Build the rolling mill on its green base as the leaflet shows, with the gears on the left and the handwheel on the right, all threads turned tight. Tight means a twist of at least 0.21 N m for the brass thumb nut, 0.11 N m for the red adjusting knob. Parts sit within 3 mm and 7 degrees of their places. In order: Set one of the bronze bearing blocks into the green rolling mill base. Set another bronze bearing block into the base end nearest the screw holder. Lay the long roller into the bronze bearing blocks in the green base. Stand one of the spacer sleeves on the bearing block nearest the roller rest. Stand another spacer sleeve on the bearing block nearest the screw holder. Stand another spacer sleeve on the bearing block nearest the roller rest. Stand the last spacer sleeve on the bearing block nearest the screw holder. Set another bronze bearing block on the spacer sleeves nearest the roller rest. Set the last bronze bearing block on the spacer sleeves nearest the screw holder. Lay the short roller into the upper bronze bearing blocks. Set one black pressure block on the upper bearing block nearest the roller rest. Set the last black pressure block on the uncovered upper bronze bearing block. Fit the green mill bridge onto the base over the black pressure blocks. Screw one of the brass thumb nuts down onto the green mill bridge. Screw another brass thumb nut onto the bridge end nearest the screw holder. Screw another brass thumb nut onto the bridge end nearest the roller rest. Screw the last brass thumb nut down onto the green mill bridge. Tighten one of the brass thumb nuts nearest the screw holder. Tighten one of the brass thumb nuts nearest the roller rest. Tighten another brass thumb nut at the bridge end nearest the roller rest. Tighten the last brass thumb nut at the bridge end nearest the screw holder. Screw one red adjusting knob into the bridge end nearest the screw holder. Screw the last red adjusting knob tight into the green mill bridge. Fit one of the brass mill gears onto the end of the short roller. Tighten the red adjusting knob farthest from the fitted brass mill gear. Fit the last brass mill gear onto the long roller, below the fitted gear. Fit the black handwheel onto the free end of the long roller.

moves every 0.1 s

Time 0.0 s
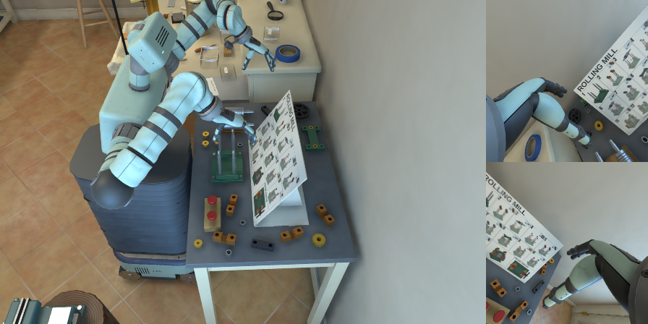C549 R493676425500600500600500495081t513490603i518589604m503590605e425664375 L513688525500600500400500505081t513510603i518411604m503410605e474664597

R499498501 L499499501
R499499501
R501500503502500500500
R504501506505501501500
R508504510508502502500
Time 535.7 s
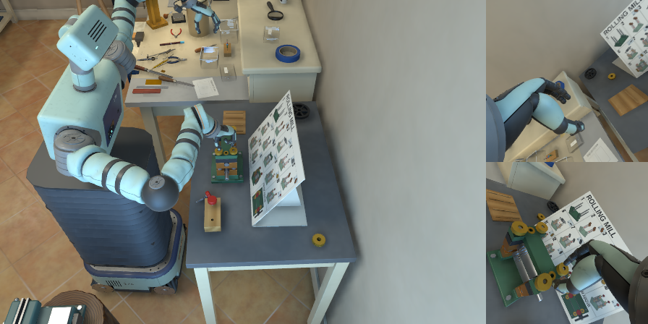C549 R485731471500600500590500544020t513517604i513562605m505537562e447686387 L465682578500600500401500486048t513491604i517431606m504430605e384666613

Rt500504500i500494500
Ri500494500
Rt500503500i500494500
Rt499503500i500494500
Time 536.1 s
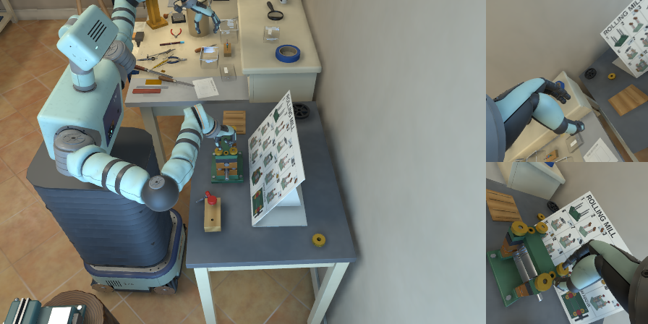C549 R485731471500600500590500544014t513520604i513555606m505537562e447686387 L465682578500600500401500486048t513491604i517431606m504430605e384666613

Rt500504500i501494500
Rt500504500i501494500
Rt500504500i501494500
Rt500504500i500494500
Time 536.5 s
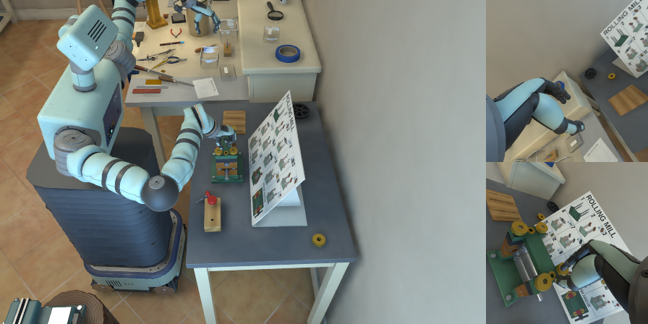C549 R485731471500600500590500544006t513524604i514548606m505537562e447686387 L465682578500600500401500486048t513491604i517431606m504430605e384666613

Rt500504500i501494499
Rt500504500
Rt500504500
Rt500504500i500499500
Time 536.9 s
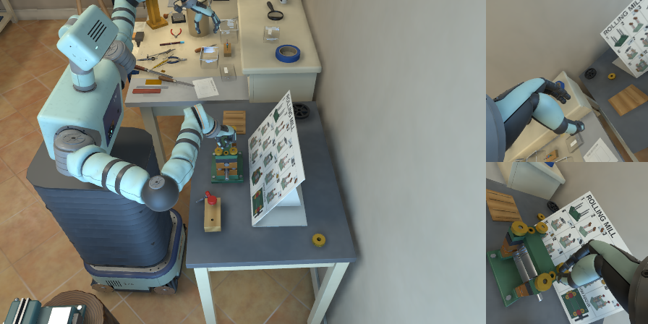C549 R485731471500600500590500544000t513529604i515542605m505537562e447686387 L465682578500600500401500486048t513491604i517431606m504430605e384666613

Rt500504500
Rt500504500
Rt500505500
Rt500505500
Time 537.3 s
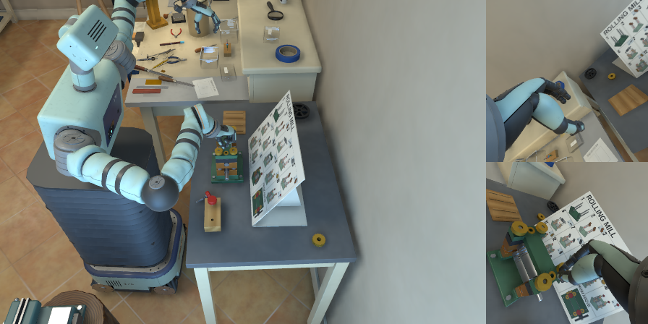C549 R485731471500600500590500544000t513533605i514543605m505537562e447686387 L465682578500600500401500486048t513491604i517431606m504430605e384666613

Rt500504499i500496499
Rt500504498i501494498m500500498
Rt500504498i501494498m500500497
R499498499500501500500
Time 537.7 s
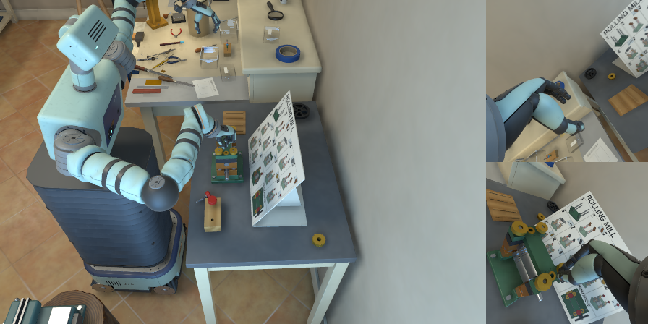C549 R485730471500600500590500544000t512532605i514541605m505537560e447686387 L465682578500600500401500486048t513491604i517431606m504430605e384666613

R499498499500507500500i500497499m500500498
R499498499500514500500i500498499
R499498499500518499500
R499499499500518499500
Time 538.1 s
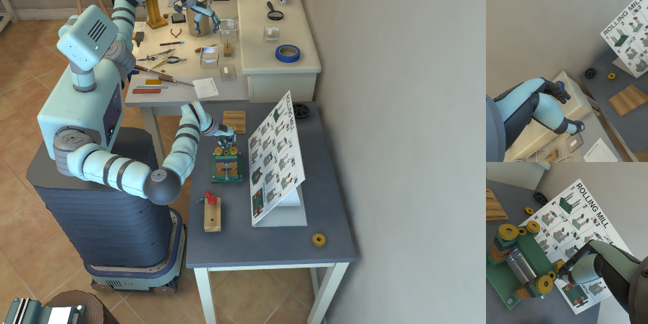C549 R485730471500600500597500524000t512532605i514541605m505537559e448683390 L465682578500600500401500486048t513491604i517431606m504430605e384666613

R499498500500518500500t500504499i501500500
R499498499500518500500m500500501
R498499499500518500500t500504499
R499498499500518500500i500501500m500500502
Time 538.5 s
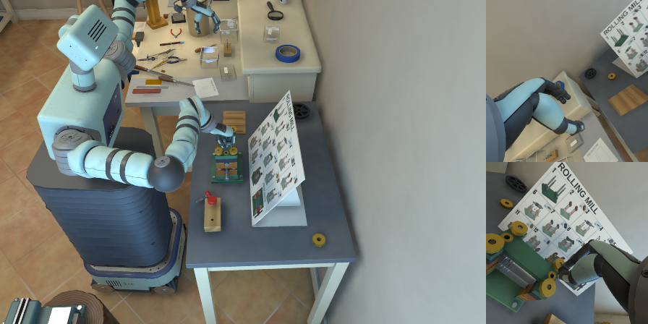C549 R485730471500600500600500496000t512532605i515541605m505537560e450678397 L465682578500600500401500486048t513491604i517431606m504430605e384666613

R499498499499518500500
R499498499500517500500t500503499
R499498499500510500500
hold
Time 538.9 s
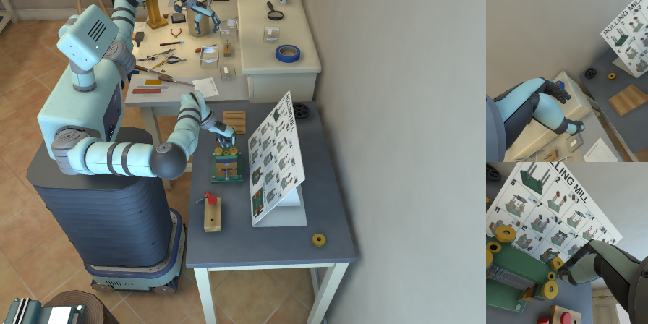C549 R485730471500600500597500477000t512532605i515541605m505537561e452674403 L465682578500600500401500486048t513491604i517431606m504430605e384666613

hold
hold
hold
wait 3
Rt500497500i499508502
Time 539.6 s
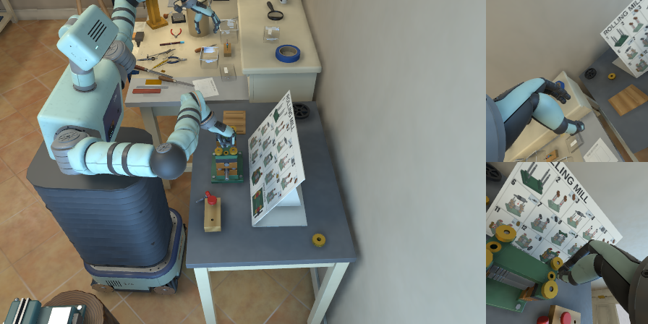C549 R485730471500600500597500477000t512532605i515541605m505537561e452673403 L465682578500600500401500486048t513491604i517431606m504430605e384666613

Rt500486500i498522502m500500501
Rt500480500i498526501m500500502
Ri498521499
Ri499510498
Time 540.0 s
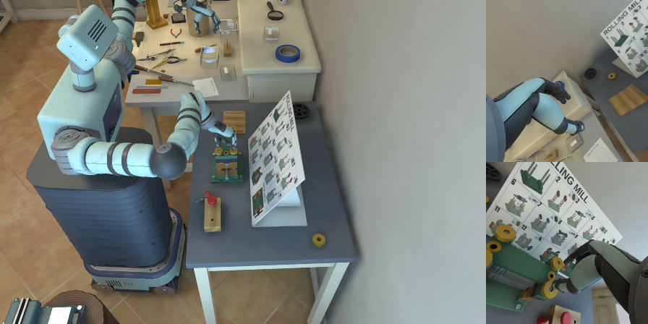C549 R485730471500600500597500477025t512514605i513566606m505537563e452673403 L465682578500600500401500486048t513491604i517431606m504430605e384666613

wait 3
Rt501500500i500499500
hold
hold
R510498506t500497500i500503500
